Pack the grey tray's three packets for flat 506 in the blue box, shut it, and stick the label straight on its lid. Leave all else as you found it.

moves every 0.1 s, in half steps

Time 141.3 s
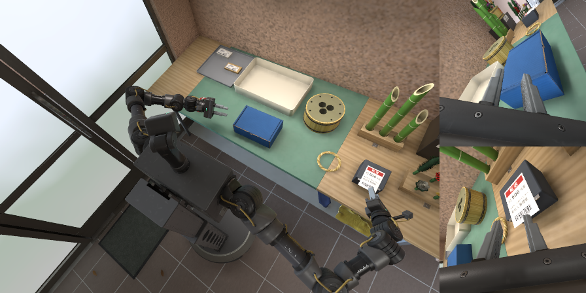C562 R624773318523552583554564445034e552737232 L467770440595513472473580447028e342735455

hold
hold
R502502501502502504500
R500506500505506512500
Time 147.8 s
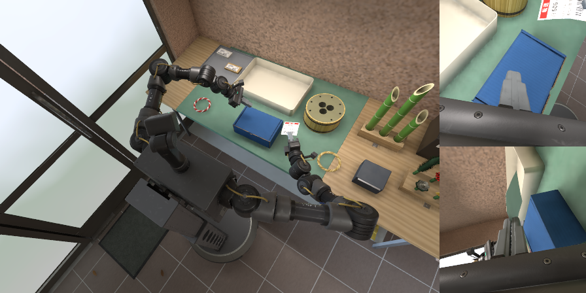C562 R542765397494521598508598480000e582721282 L500762441569571485478500402000e392704464

R400516565517504504500
R405516559516510503500
R408516556516516503500
R411516553513518503500
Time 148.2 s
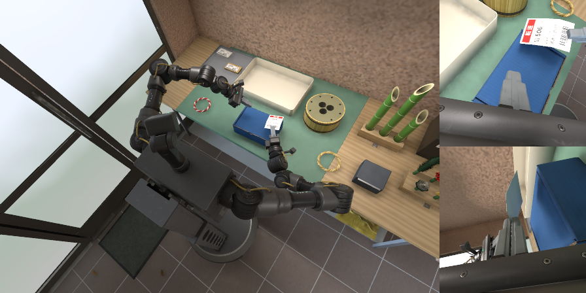C562 R523769409501510599504599490000e578747307 L500762441569571485478500402000e392704464

R414516548513520503500e391680594
R420514545512522502500e360684562
R427516540510524503500e335676536
R440518533509522502500e344636517
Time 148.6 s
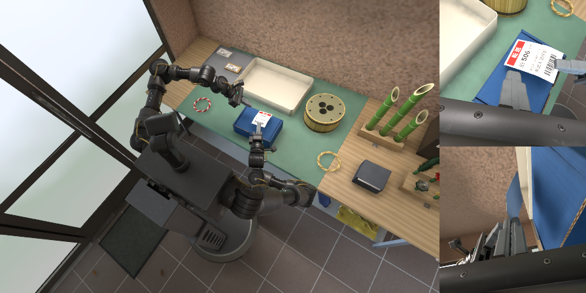C562 R507772417515504599500600496000e553782322 L500762441569571485478500402000e392704464

R452520525507518501500e370596508
R474512515504512498500e424550503
hold
R500500500
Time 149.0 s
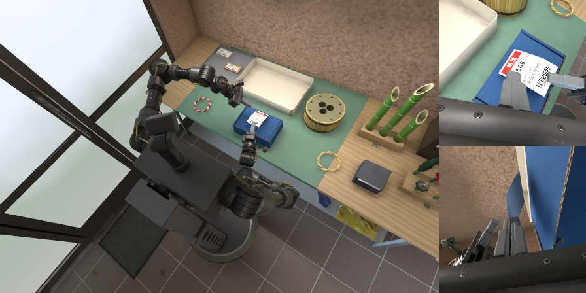C562 R503774420522501597500600498000e535795323 L500762441569571485478500402000e392704464

hold
hold
R499502502 L506508500
R498506499e496506486 L515518497
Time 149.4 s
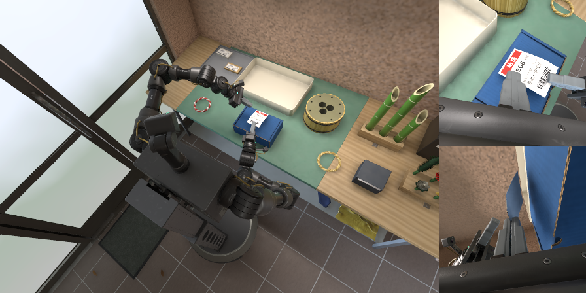C562 R502774420522501597501600498000e535795323 L501763441569571485478500402000e392705464

R497514497e490512478 L531534495
R497520495497500500500e488514474 L543544492
R497524495e490512475 L545552491
R498526496e494510476 L542556491
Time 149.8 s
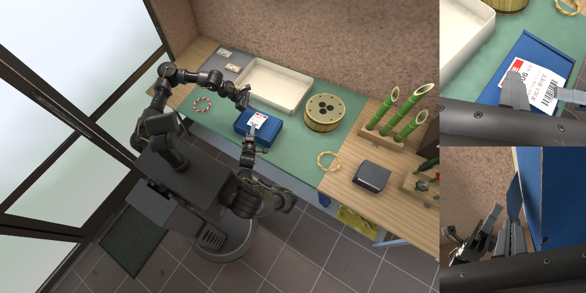C562 R502779419522503597500600497000e533797318 L509772439569571485478500402000e400710463

R498522499e495508478 L532556493
R500514500e494508482 L524550494
Re496504489 L514538496
R500502500 L508530497
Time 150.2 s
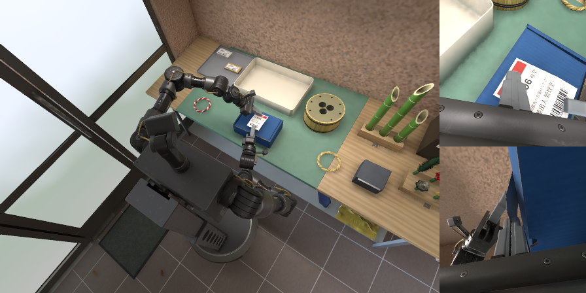C562 R502781419522503597500600497000e531799315 L514782438569571485478500402000e406717461

hold
hold
L500500500
hold
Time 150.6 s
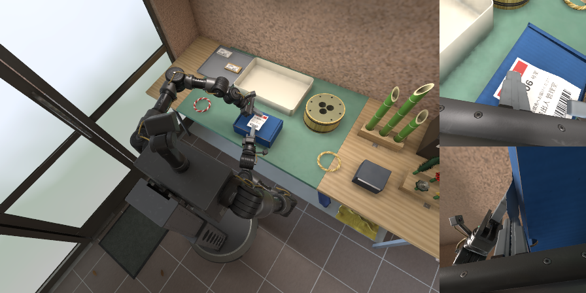C562 R502781419522503597500600497000e531799315 L514783438569571485478500402000e407718461

hold
L500504500
L500508500
L500512500
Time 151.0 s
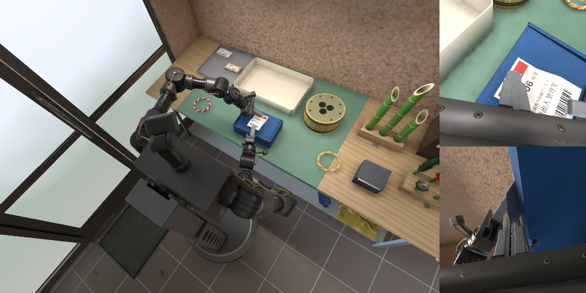C562 R502781419522503597500600497000e531798315 L514783438569571485478500402000e407719461

L499512502
L499510502
L499508502
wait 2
R498496499500498500514
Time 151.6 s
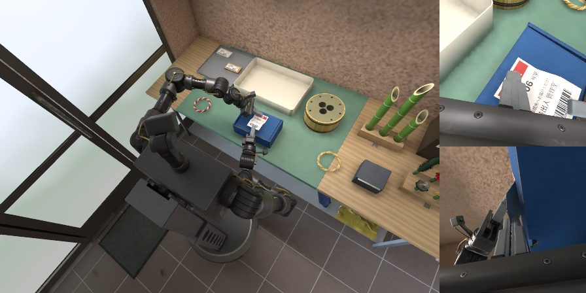C562 R502781419523503597500600497000e531798315 L514784438570570485478500402000e406719461

R498494499 L499506502
hold
R497496497
R495500493
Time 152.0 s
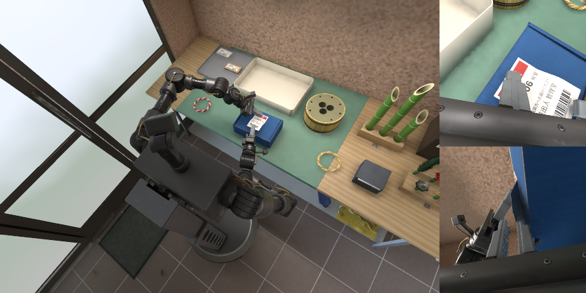C562 R502780419522503598500600497014e531798315 L514784438569570485478500402000e406719461

R490500487
R482500474 L500508500
R476500464
R477504459e461524456
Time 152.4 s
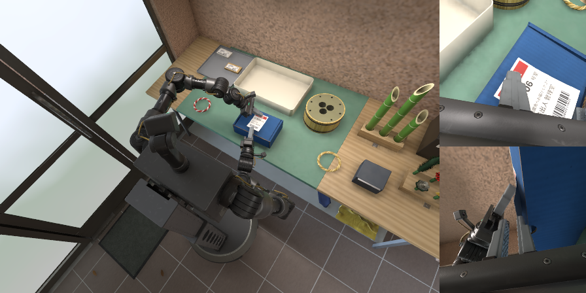C562 R498780414522503598500600497014e528801311 L514784438569570485478501402000e407719461

R480514462e462522446
R491530471503500500500
R501544483
R510540498503500500500
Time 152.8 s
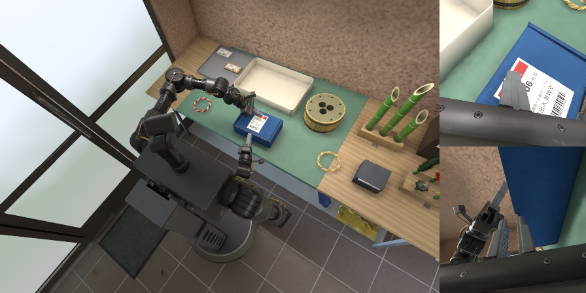C562 R496786408522502598501600498014e524803302 L514784438570570485478501402000e407719461

R511524509
R510510513
R508504512
hold
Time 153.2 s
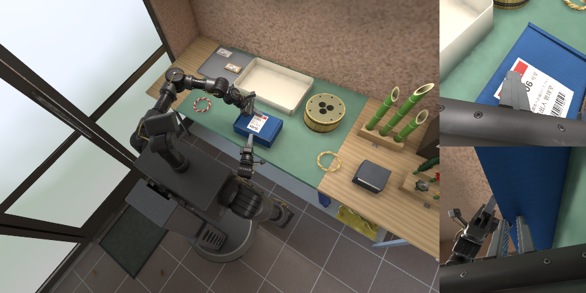C562 R498789410522501598501600499015e526802302 L514784438570570485479501402000e407719461

hold
L498508499
L497508497
L494508492
L487510484
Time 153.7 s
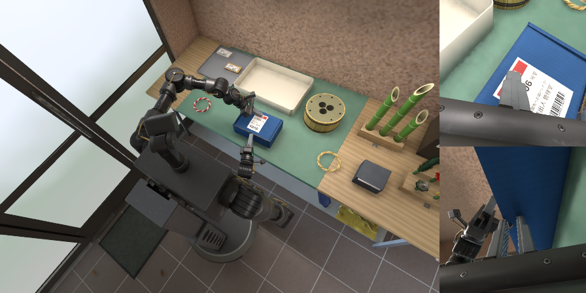C562 R498789410522501598501600499015e527802302 L514784438570570486479501402000e406719461

L484510476
L482510472
L479510466
L477508465
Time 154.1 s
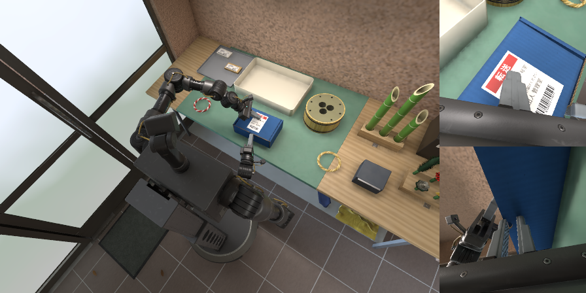C562 R498789409522501598501600499015e526802302 L510784433570570486479502402000e404720462

L476508464
L477508465
L478508468
L479508466
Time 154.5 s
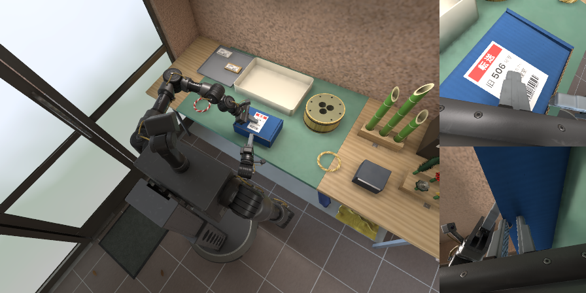C562 R498789410522501598500600499014e527802302 L506784427570570486479501402000e403720462

L479508466
L479508466
L480508468
L482508472
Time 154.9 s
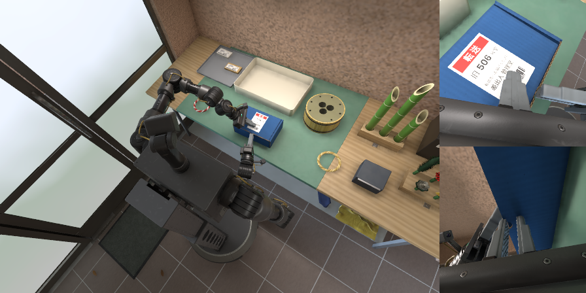C562 R498789410522501598500600499014e526802302 L503784421570570486479501402000e402721462

L485508477
L489508482
L493508489
L495508493
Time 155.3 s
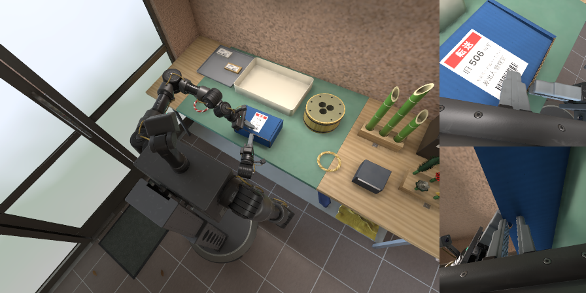C562 R498789410522501598500600499014e527802302 L501784419570570486479501402000e402721462

hold
hold
R502492488 L497500497
R502486473500500500540 L497488497
R513482454500500500540 L496466499
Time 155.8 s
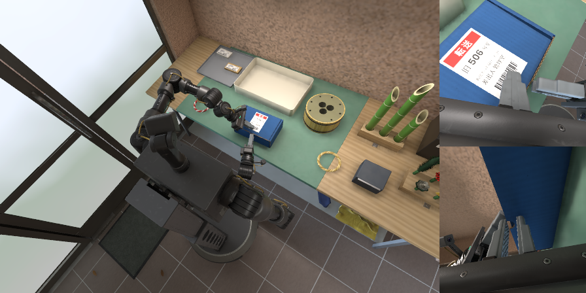C562 R498788408522501598500600499014e527802300 L501784419569571485479500402000e402720462

R529482441500500500540 L493446502500500500540
R553486438500500500540 L481438510500500500540
R572494440500500500540e580450437 L466440518500500500540
R581498445500500500540e590436437 L451444527499500502540
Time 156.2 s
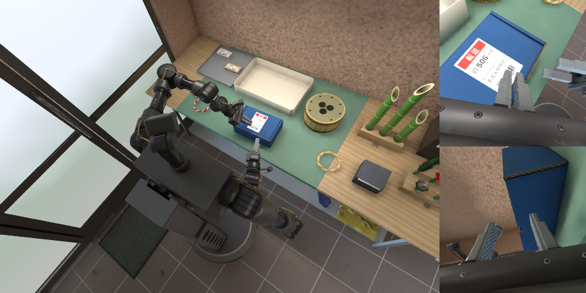C562 R508785396522502598500600498059e537796288 L497772420569571485479500402013e397712463

R581498445502500501540e586428436 L443446530500500500540
R566500454502500501536 L439446532500500500540
R547500466 L441450529500502500540
R526500482 L452458525500502500540
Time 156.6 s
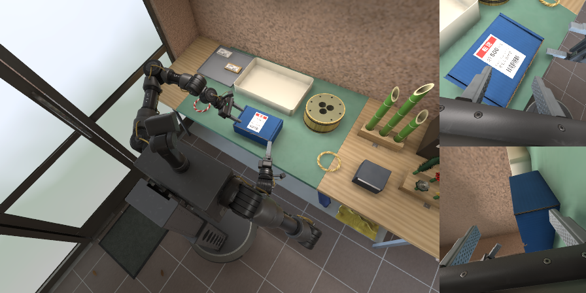C562 R521785386521501598500600499110e551784277 L485761426569571485478500402071e382704464

L467472517499500502539
L484486510
hold
hold
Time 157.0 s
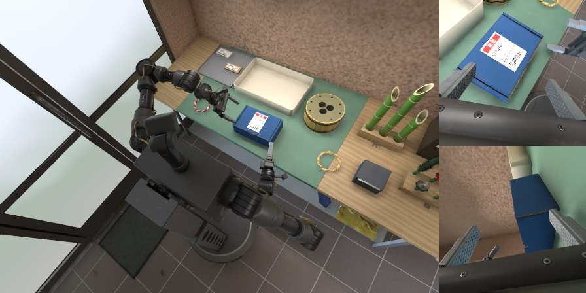C562 R522785386521501598500600499110e552782276 L481758429569571485478500402110e377702464

hold
hold
hold
hold
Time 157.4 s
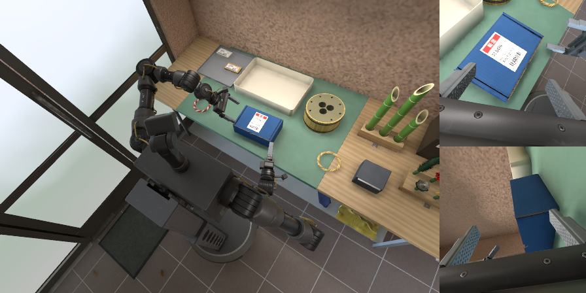C562 R522785386521501598500600499110e552783276 L481758429569571485478500402110e377702464

hold
hold
hold
hold
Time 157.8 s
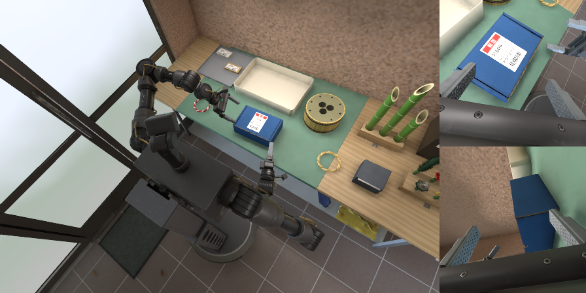C562 R522785386521501598500600499110e552783276 L481758429569571485478500402110e377702464

done
